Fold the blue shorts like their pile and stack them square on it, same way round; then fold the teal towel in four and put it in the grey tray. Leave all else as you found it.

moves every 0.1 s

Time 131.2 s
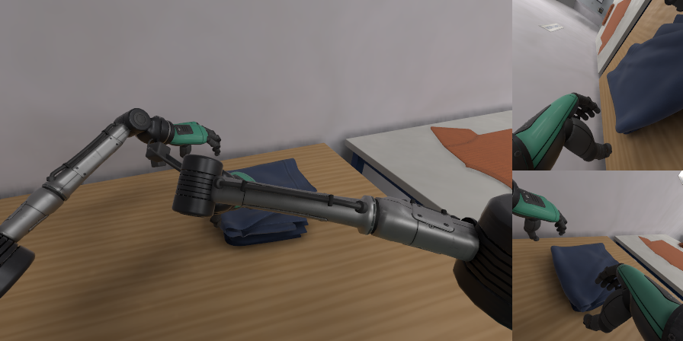C533 R483587345479595525556491582062t515508624i521585625m504585625r487586622l472589609e559549283 L460587401505589545410524464061t515491625i521415626m504415625r487414622l472412610e410564296 E514524

R507486490498491497500 L493486491496495498500t500501500e488492496
R509488490499491497500 L492489490495494498500
R510489490499491497500 L491489489495494498500
R512490488499492496500 L490490487495494498500
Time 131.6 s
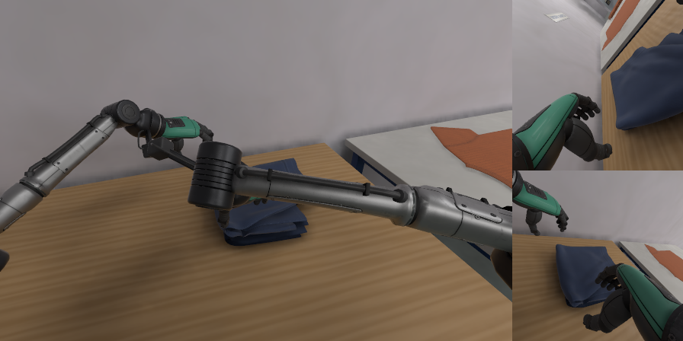C533 R486583341480596521546490588063t515508624i521585625m504586625r487586622l472588609e566545283 L457583397504592540414523455062t515492625i521415626m504415625r487414622l472412610e405561293 E514524

R513490488499492496500 L489489486496494498500
R515490487499491496500 L488490484496495498500
R517491487499491497500 L487491482495495498500
R519491486499492497500 L486490481495494499500
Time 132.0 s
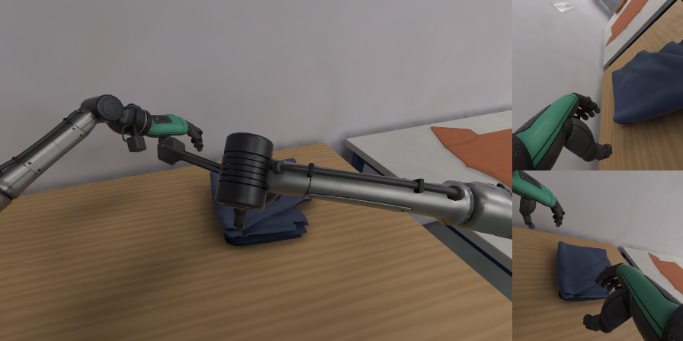C533 R494578335483597517532489594063t515508624i521585625m504586625r487586622l472588609e575543280 L451578389503594534419522445062t515492625i521415626m504415625r487414622l472412610e398559288 E514524

R521491486499492496500 L486491479495494499500
R522492485499491496500 L485492478495494498500
R524493484499491496500 L483492477495494498500
R526493484499491496500 L482492475495495498500
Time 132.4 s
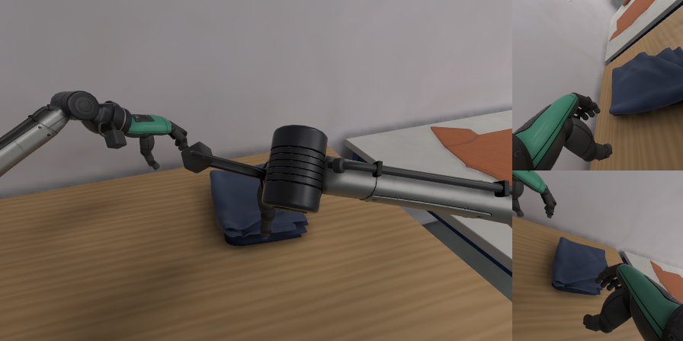C533 R504575328487598515519488597063t515508624i521585625m504586625r487586622l472588609e587542276 L444575380502596527425520437062t515492625i521415626m504415625r487414622l472412610e390556281 E514524

R527493484499492497500 L482493473495495498500
R528494483499492497500 L481493472495494498500
R530494482499491496500 L480494471495494498500
R531495481499491496500 L479494470495494498500
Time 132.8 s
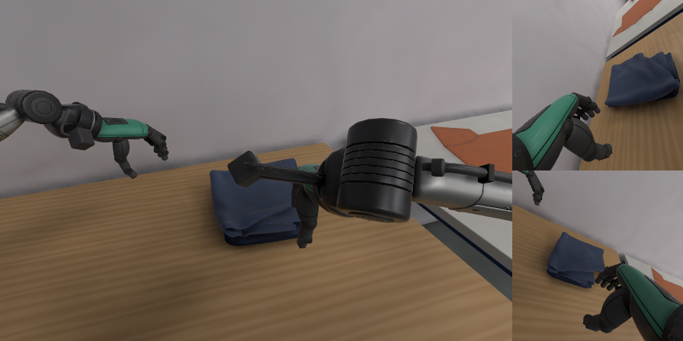C533 R517572321490599512506488599063t515508624i521585625m504586625r487586622l472588609e600541267 L436573367503598521432517429062t515492625i521415626m504415625r487414622l472412610e381548269 E514524

R533496480499492496500 L478495468495494499500
R534496480499492496500e531496466 L477495466495494499500
R536496479499491496500e531494460 L476496465495495498500
R537497479499491496500 L475497464495495498500e497460458
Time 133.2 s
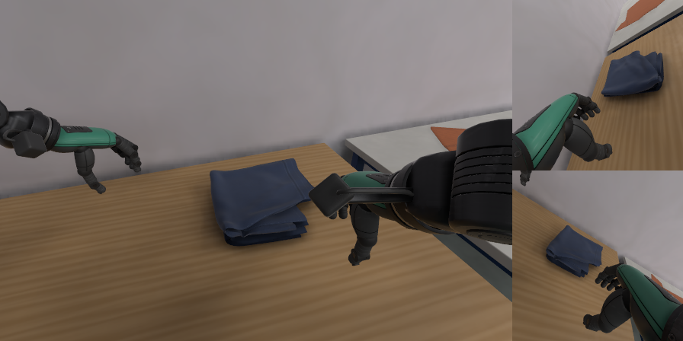C533 R530571313494599511494489599063t515508624i521585625m504586625r487586622l472588609e614540252 L427571354503599515438514423062t515492625i521415626m504415625r487414622l472412610e375529252 E514524

R538498478499492496500 L474497463495494498500
R540499478498492497500 L473498462495494498500
R538499479498492497500 L474498463495495498500
R523499486499495498500 L484499476497497499500
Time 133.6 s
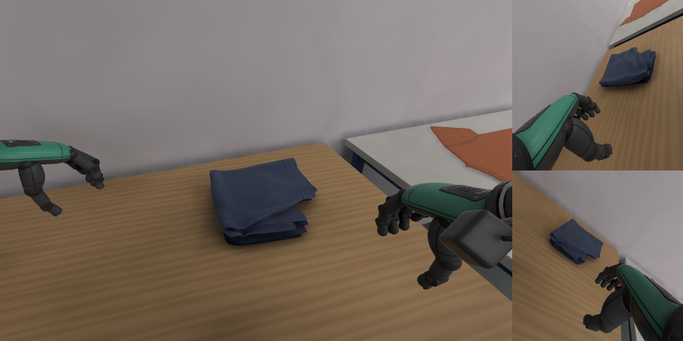C533 R548570303498600509480491598063t515508624i521585625m504586625r487586622l472588609e624540230 L415570337505599509446510417062t515492625i521415626m504415625r487414622l472412610e376517234 E514524

R508500495 L494500492
L499501501499500500500
hold
L500500501
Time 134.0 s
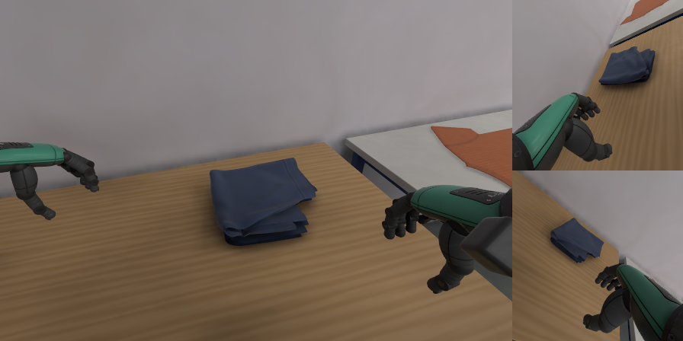C534 R549570303498600508480491598063t515508624i521585625m504586625r487586622l472588609e625540226 L415570336505600508446509416062t515492625i521415626m504415625r487414622l472412610e377516231 E514524

R500499499
L499499499
R500499499
hold
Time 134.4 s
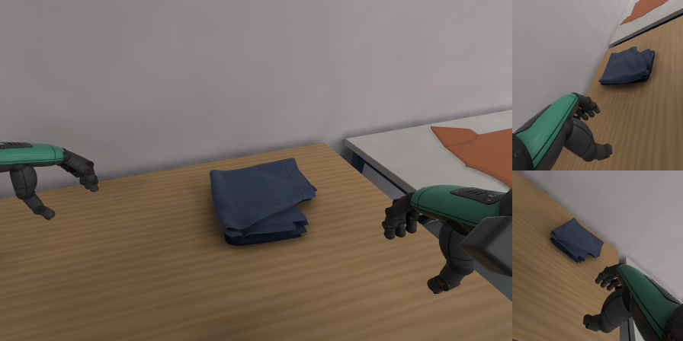C533 R549570303498600508480491598063t515508624i521585625m504586625r487586622l472588609e625540227 L414570336505600508446509417062t515492625i521415626m504415625r487414622l472412610e377516232 E514524

hold
hold
R489500508500501500500t500501500i500499500m500499500r500499500l500501499 L509499510t500499500i500501500m500501500r500501500l500501500
R478500516500502500500t500503500i500497500m500498500r500498500l500499500 L518500522t500496500r500502500l500502500
R470501522499502500500t500505500m500499500l500497500 L523502531499501500500t500498500m500502500l500500499
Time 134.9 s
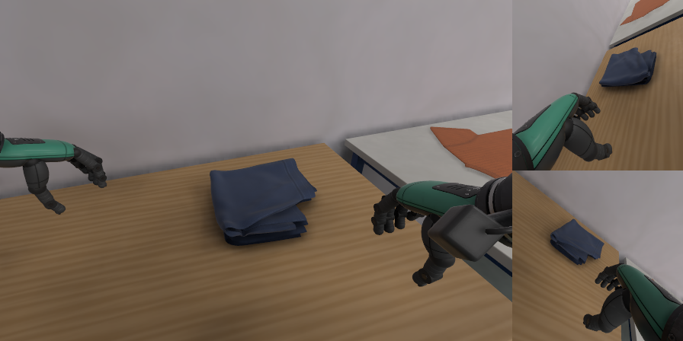C533 R544570306498600508481491598061t515509624i521585625m504585625r487585622l473587610e623540235 L418570340505600508446509417060t515491625i521415626m504415625r487415622l472413610e376518238 E514524

R467501524499503500500t500503500m500498500r500498500l500502499e478497548 L526502534t500496500i500502500r500503500l500503499
R465502525500504500500t500504500i500497500r500497500l499500499 L529502535499501501500t500489499i500506499m500504499
R463502526500504500500t500510500i500494500m500496500r500496500l499499498 L530503535t500496500i500504500m500504500r500504500l500504500
R462504526500504500500t500502500i500497500m500496500l499502498 L530505537i500501500m500501500
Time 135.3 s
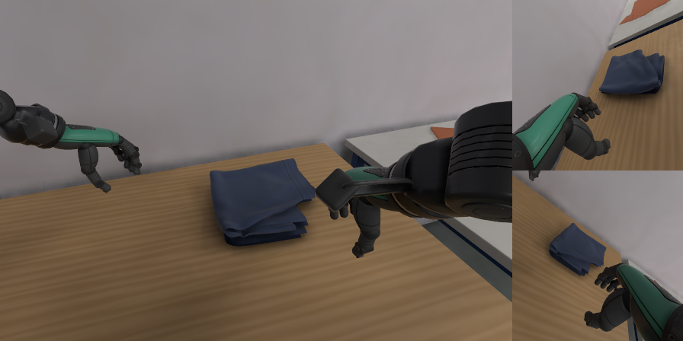C533 R531571315499600507485493599055t515513624i521582625m504583625r487583622l473583611e612540255 L428571353504600506444507417050t515484624i521419625m504418625r487418622l472416609e376535258 E514524

R461505527500504500500t500505500i500497500m500498500r500496500l500498498 L530505539500500500500t500495499i500504500m500503500r500504500l500504500e527567555
R461506528500504500500t500499500m500498500r500498500l500503499 L531506539t499500500i500502500m500502500l500503500
R462507527500504500500t500501500r500496500l500496500e462498531 L532506538500501501500t500497500i500502500m500501500r500504500l500504500
R464509525500505501500t500508499i500495500m500497500l500495500e461499527 L531509535500501502500t501491499i500505500m500504500
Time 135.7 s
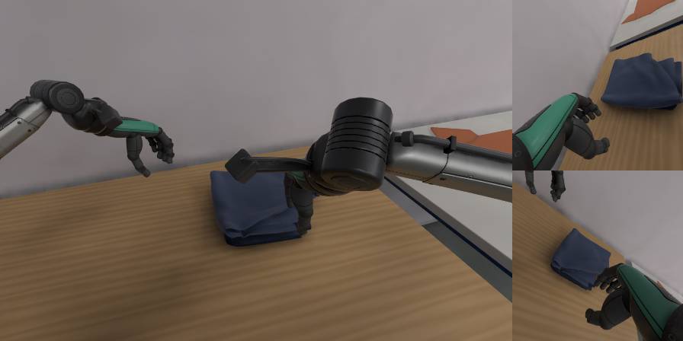C533 R512574328500600506492494600046t515517624i521578625m504580625r487578622l473583609e595540271 L443574371505600504444506417045t515482624i521422625m504421625r487422622l472421609e390557280 E514524

R466510525500505501500t500503500m500496500r500495500l500495500e461501523 L529509534t500497500m500504500r500504500l500504500
R468511524500505500500m500495500l500496500e462502519 L526510533501501501500m500505500
R469513522500505500500t500501500i500497500m500495500r500496500l500495500e464503515 L524512531500501501500t500501500m501500500r500504500l500504500
R472514521500504501500t500501500m500495500r500497500l500496500 L522513528t500492499i500504499m500501500
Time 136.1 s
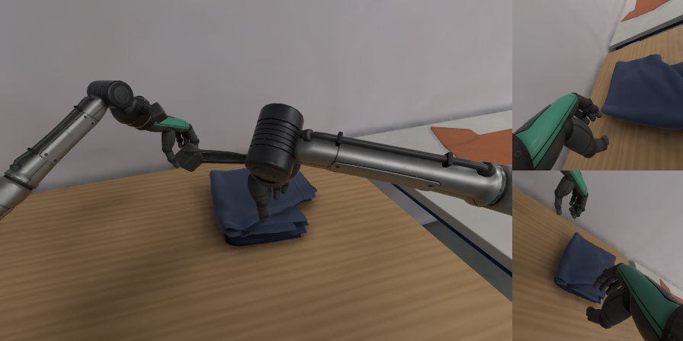C533 R498579338500600504500496600038t515521624i521573625m504574625r487573622l473576609e578540279 L454579385503600503443504418037t515478624i521427625m504426625r487426622l472425609e405561293 E514524

R474515519499504501500t500503500m500499500r500496500l500496500 L520514526501501501500t500497500i500504500m500504500r500504500l500504500
R478516517499505501500t500500501m500498500 L518515523501501501500
R480516515500505500500t500501500r500496500l500496500 L516515521501501501500t500500501i500503501m500504501r500504500l500504500
R483516513500504500500t501508498i500495499m500496499 L513515518501501501500m500504500
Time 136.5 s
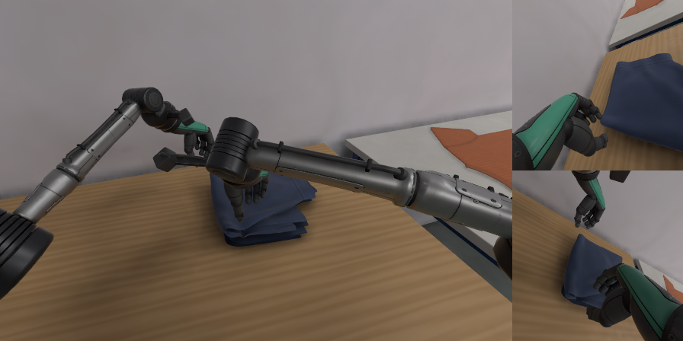C533 R488586346500600502507498600034t515523625i521571625m504571625r487569622l472572609e564543283 L462586396503600502442503419029t515475624i521431625m504429625r487431622l472429609e417561300 E514524

R485516512500504500500t500505500i500496500m500496500r500497500l500497500 L511514515t500496499i500503499m500501499r500503500l500503500
R488516510500503501500m500496500l500498500 L509514513500500501500t500499500i500502500m500502500
R490515508500503501500t499501501i500498501m500496501r500498500l500498500 L508514511t500497499i500503499m500501500r500502500l500502500
R493513507500503500500t499500500i500501500m500500501l500498500 L506512509t500492498i500506499m500503500
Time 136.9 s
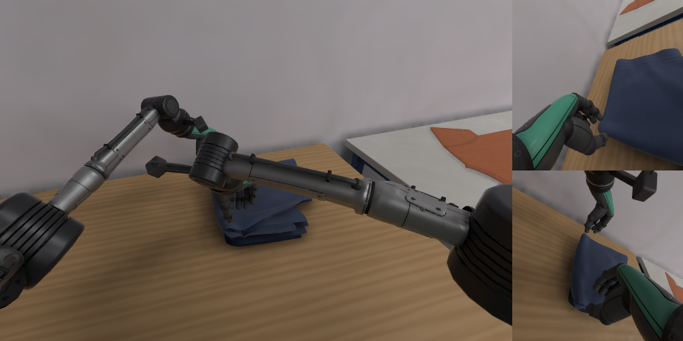C533 R482593350500600502512498599024t515528625i521567625m504567625r487566622l472569609e556547284 L467593401502600501442502419024t515472624i521434625m504432625r487434622l472432609e425560304 E514524

R494512505500502500500t500508498i500497499m500498499 L504511506t500499500i500501500m500504500
R496510502t500501500i500498500m500499500 L502509503500501501500t500496500i500502500m500501500
R499509500t501504499m500497499 L501509501t500504502i500498501m500501501
R500511500t501508498i500496499m500497499e499501500 L501510500501500500500t500497500i500502500m500501500
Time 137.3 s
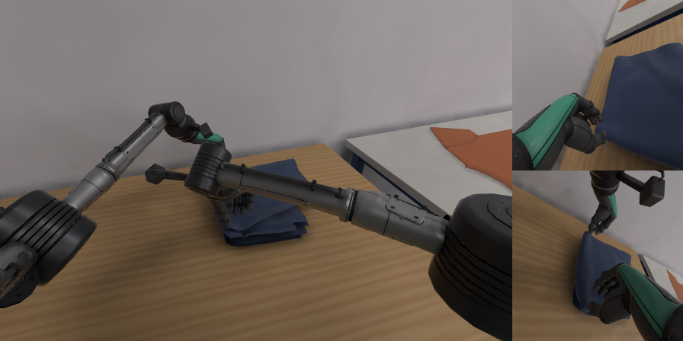C533 R480598352500600501513499599019t515531624i521565625m504565625r487565622l472567609e552549283 L468597403501600501441501419018t515468624i521437625m504434625r487434622l472432609e428560305 E514524

R500513500t500497500i500499500m500499500 L500513500t500503501i500499500m500501500
R500513500 L499513500i500499500
R500513499t499493502m500501501 L500513500
R500511499 L501511500
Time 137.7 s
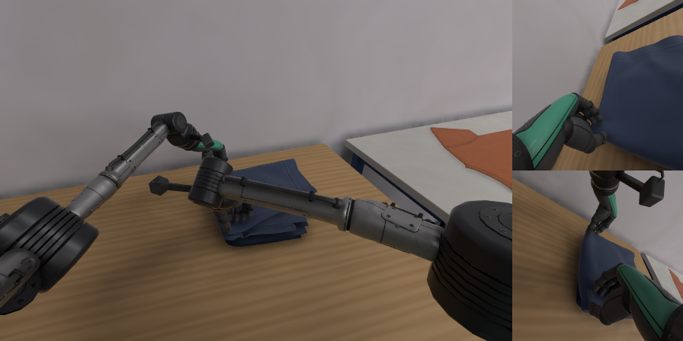C533 R480604352500600502513498599020t515530624i521564625m504564625r487565622l472567609e552551283 L468603404501600502441502419020t515470625i521436625m504435625r487434622l472432609e428562304 E514524

R500509500 L500509499
R500505500500501500500 L500505499
hold
hold
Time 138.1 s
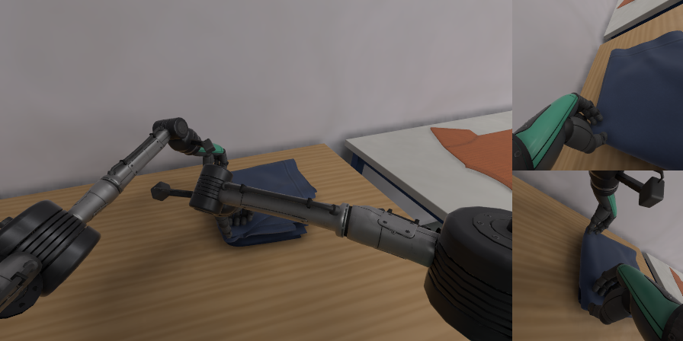C533 R480606352500600502514498599021t515529625i521564625m504564625r487565622l472567609e552552283 L468606403501600502441502419020t515471625i521436625m504435625r487434622l472432609e429563304 E514524

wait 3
R500500500
hold
hold
R500500500
hold
R500500500 L500500500
R500501500 L500501500
R500502500 L500502500
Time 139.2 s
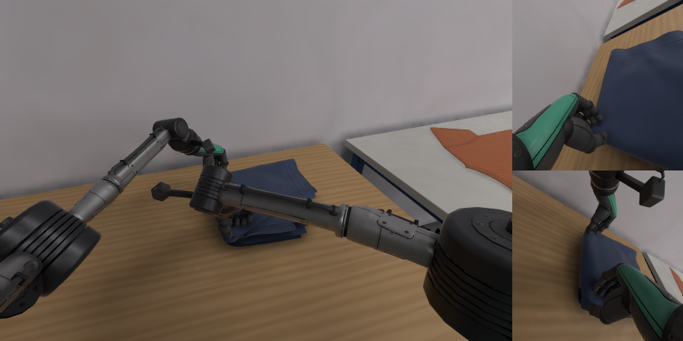C533 R480607352500600502514498599021t515529625i521564625m504564625r487565622l472567609e551552283 L468606403501600502441502419020t515471625i521436625m504435625r487434622l472432609e429563304 E514524

R500502500
Ri500501500
hold
hold
R500501500i500501501 L500502500
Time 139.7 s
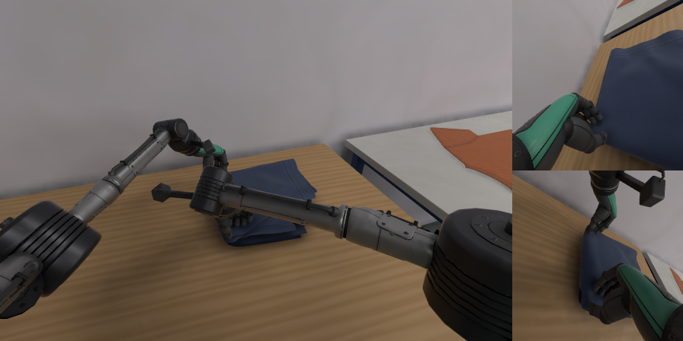C533 R480607352500600502514498599021t515529625i521564625m504564625r487565622l472567609e551552283 L468607403501600502441502419020t515471625i521436625m504435625r487435622l472432609e429564304 E514524

R500502500 L500503500
R500502500
hold
Ri499501500m500501500
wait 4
Ri501500500 L500501500
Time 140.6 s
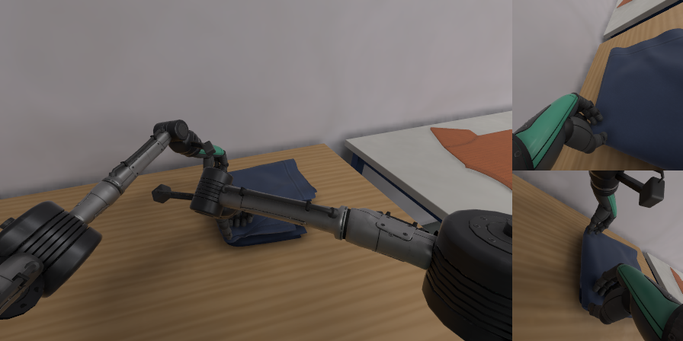C533 R480608352500600502514498599021t515529625i520565626m504565625r487565622l472567609e551553283 L468607404501600502441502419020t515471625i521436625m504435625r487435622l472432609e429564304 E514524

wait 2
Ri500501500
hold
R500501500
R500503500 L500502500
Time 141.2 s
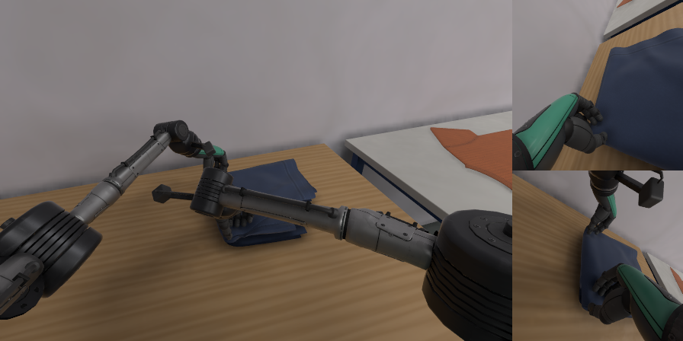C533 R480608352500600502514498599021t515529625i521565625m504565625r487565622l472567609e551553283 L468608404501600502441502419020t515471625i521436625m504435625r487435622l472432609e429564304 E514524

hold
L500502500
hold
hold
hold
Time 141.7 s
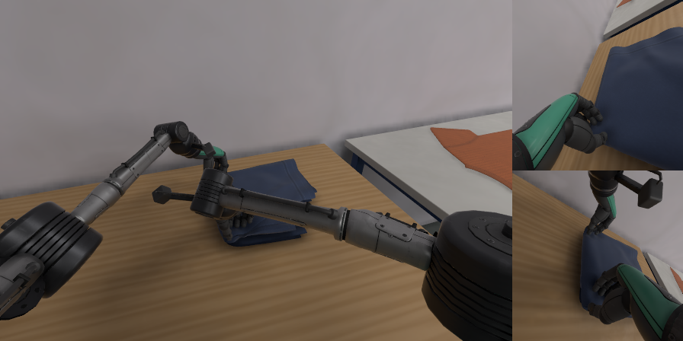C533 R480608352500600502514498599021t515529625i521565625m504565625r487565622l472567609e551553283 L468608404501600502441502419020t515471625i521436625m504435625r487435622l472432609e429564304 E514524

R500493500m499500501 L500492500
R500484500 L500482500t500501499
R500476500 L500475500
R500472499 L500473500
